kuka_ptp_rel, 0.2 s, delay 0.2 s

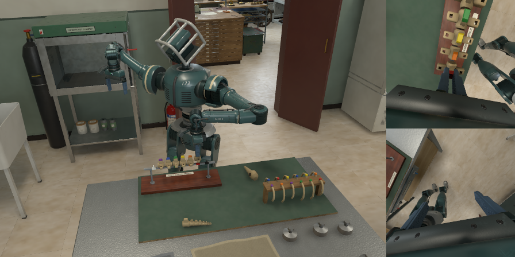R joints 0 119 32 123 -48 98 -136, 289 -300 415, 0 0 -100, 0 -100 0, 110. L joints 83 68 -85 129 87 -92 9, 350 258 192, 0 2 -100, -78 -62 -1, 9. Torso joints 496. Base. Camera 1482 947 1079, -74 -46 -49, -51 86 -3

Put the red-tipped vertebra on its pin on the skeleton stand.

L: PTP_REL {A1 -0.57, A2 -0.04, A3 -0.33, A4 -0.05, A5 -0.70, A6 0.53, A7 0.01}
L: GRIP(0.2)
